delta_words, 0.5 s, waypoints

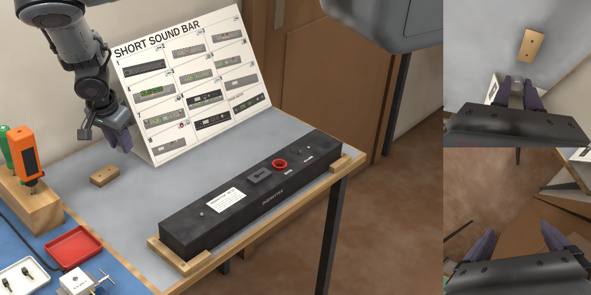R 360 599 1525, 0 100 0, -100 0 -9, 94. L -234 760 1074, 15 96 25, -84 0 54, 28. Base. Camera 835, 0 58 81, 100 0 0

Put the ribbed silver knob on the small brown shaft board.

R up 1 tipaway 0 L right 182 up 30 near 57 cw 19 close 27 B500500500
